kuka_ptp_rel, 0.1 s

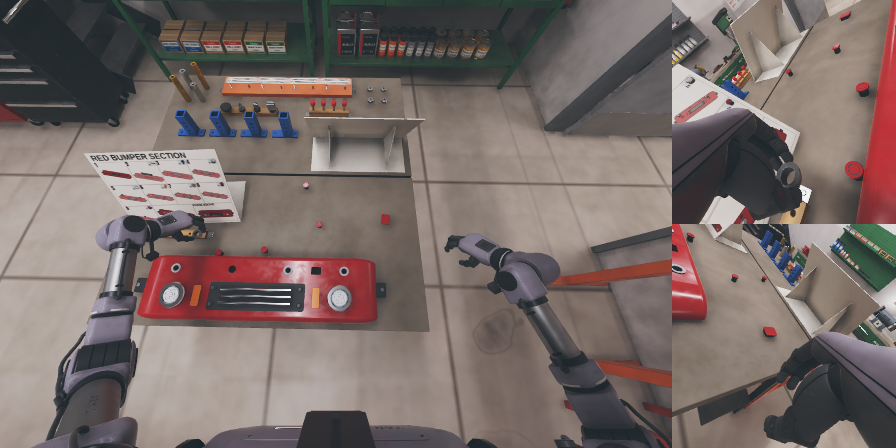R joints -20 49 114 58 -50 -22, 391 -391 142, 3 1 -100, 82 57 3, 40, tips 15 19 124, 23 74 126, 5 75 125, -11 40 66, -27 38 59. L joints 10 41 75 72 -66 -58, 479 492 106, 2 -1 -100, -75 66 -2, 28, tips 15 -24 125, 22 -67 126, 5 -67 126, -11 -41 63, -27 -38 57. Torso joints 668. Base. Head 0 69. Camera 216 0 875, 36 0 -93, 0 -100 0

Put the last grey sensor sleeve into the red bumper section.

R: GRIP(40.1)
L: PTP_REL {A1 -0.34, A2 0.12, A3 0.39, A4 0.09, A5 0.13, A6 0.21}
L: GRIP(13.0)
